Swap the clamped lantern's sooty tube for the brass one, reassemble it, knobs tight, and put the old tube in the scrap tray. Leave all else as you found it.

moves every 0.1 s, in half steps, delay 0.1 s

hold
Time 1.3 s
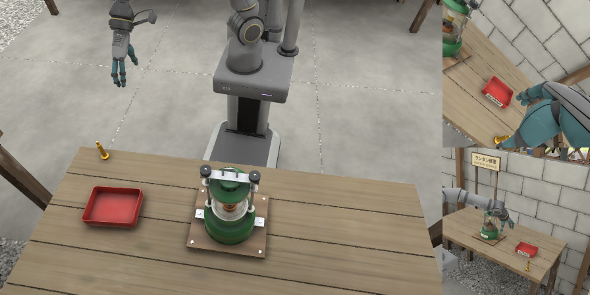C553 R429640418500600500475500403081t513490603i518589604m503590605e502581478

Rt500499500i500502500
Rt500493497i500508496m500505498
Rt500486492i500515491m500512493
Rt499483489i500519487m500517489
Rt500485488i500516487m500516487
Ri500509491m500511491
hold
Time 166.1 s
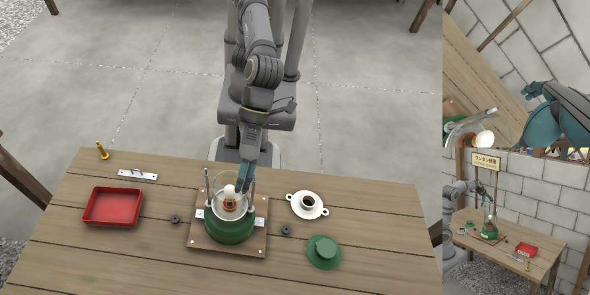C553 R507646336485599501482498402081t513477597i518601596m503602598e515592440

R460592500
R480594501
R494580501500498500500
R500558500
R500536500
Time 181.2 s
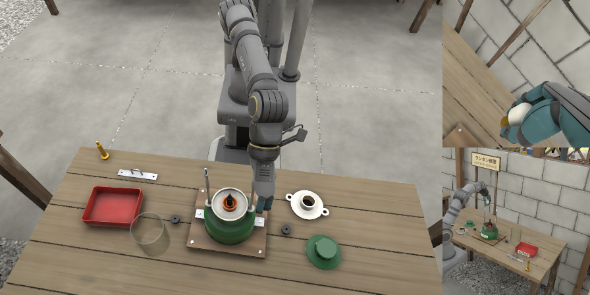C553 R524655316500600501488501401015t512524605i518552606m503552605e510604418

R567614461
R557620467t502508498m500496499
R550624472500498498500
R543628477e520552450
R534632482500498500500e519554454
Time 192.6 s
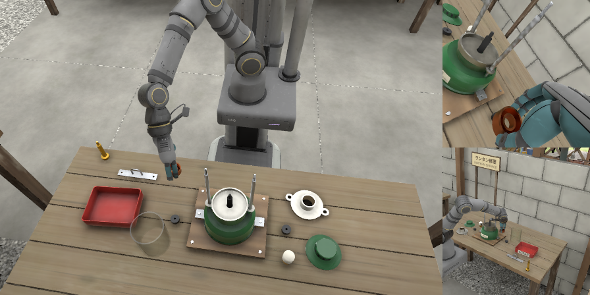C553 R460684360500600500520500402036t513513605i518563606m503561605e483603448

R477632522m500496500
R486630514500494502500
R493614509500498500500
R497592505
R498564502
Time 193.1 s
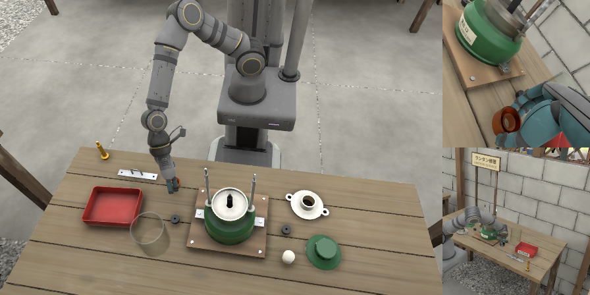C553 R457710363500600500523500403036t513513605i518562605m503561606e470616446

R500540500
R500524500t500507499i500495499m500497499
hold
hold
hold
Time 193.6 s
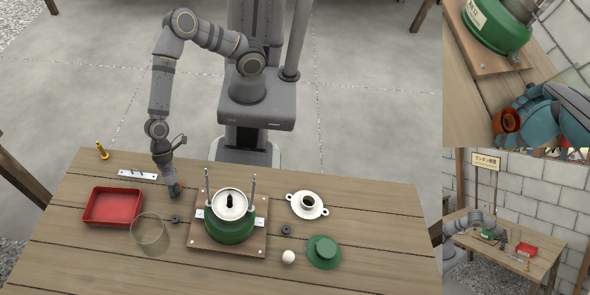C553 R457716363500600500523500403036t513513605i518562605m503561605e468619445

hold
hold
hold
R502498498
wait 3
R500500500t500506499i500497499m501498499
Rt500502500i500499500m500499500
Rt500499500i500501500m500501500
Rt500499500i500501500m500501500
Rt500498500i500502500m500502500
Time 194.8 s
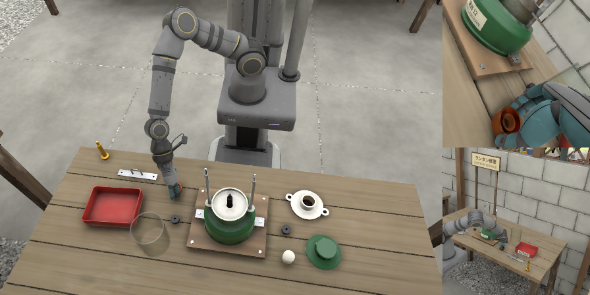C553 R457716363500600500523500403038t513511605i518563605m503561606e468619445

Rt500498500i500503500m500503500
Rt500495500i500506500m500507500
Rt500494500i500508500m500510500
Rt500496500i499506500
Rt500499500
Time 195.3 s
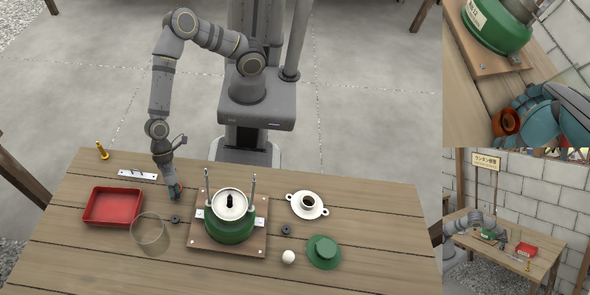C553 R457716363500600500523500403051t513506605i519570605m503570606e468619445

R500496500
R500478500
R500454500t500498500i500503500m501503500
R500422498t500492500i500509500m501508500
R502396498t500487500i500514500m500513500
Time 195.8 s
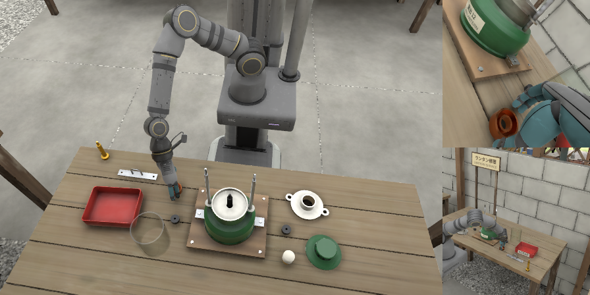C553 R457711363500600500523500403056t513505605i518574605m503574605e470615446

R503378495t500483497i500516497m500517498
R509370493500502500500t500482494i500516494m500518495
R514368488500504500500t499484492i500516491m500518492
R520368483500504502500t497488493i500514492m500513493
R525368478500506502500i500510493
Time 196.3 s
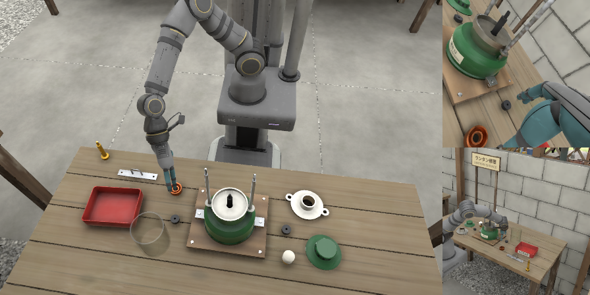C553 R459685362499600500522500402081t512481599i518596601m503599600e483602449

R530370473498508502500t499496498i500506495
R537374468499510504500t502498499i500504496
R547380462499512504500i500503496
R556386457499516504500t502499499
R565392451499518506500
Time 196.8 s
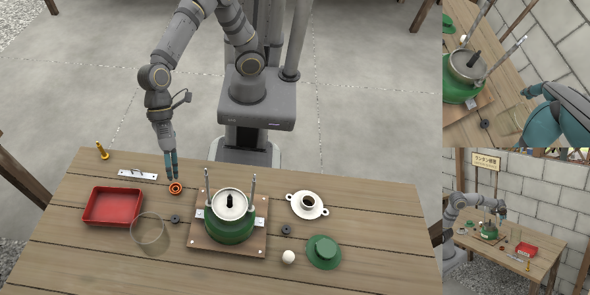C553 R466658355496600499515500401081t512476596i517602598m503604597e499594448

R577406447499520506500
R588424443499522508500
R592452445497522509500
R593482449497522509500
R590520453497520507500
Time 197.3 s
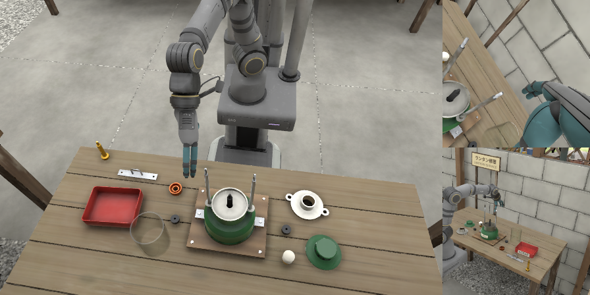C553 R481642345491600500501500400081t513475595i517603595m503604597e508592445

R583554460499520506500
R570586469499516504500
R557608477499514504500
R544622483498510502500
R533630489
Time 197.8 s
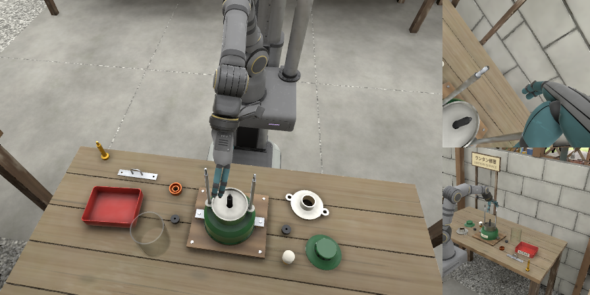C553 R499656337486599501487499401081t513475595i517603595m503604597e510593439

R519632493498504500500
R512630496
R506616499e488522451
R502596500
R500568502
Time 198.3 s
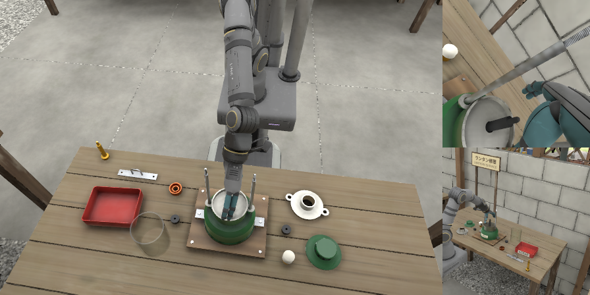C553 R503683336486599500485498401081t513475595i517603595m503604597e507597429

R500546502
R498524500
hold
hold
Rt500503501i500498501m500496502
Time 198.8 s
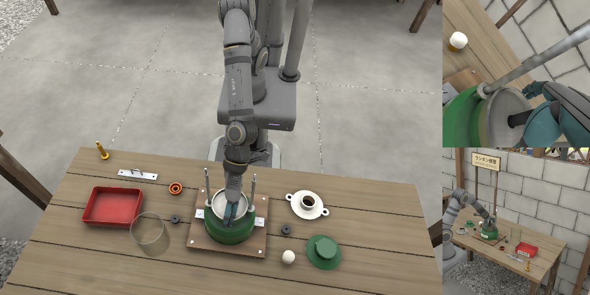C553 R503691336486599500485498401081t513475595i517603595m503604597e508599426

Rt500505503i500496503m500494504
hold
Rt500502502i500497503m500495504
Rt500501501i500496503m500494503
Rt500501501i500495503m500494503
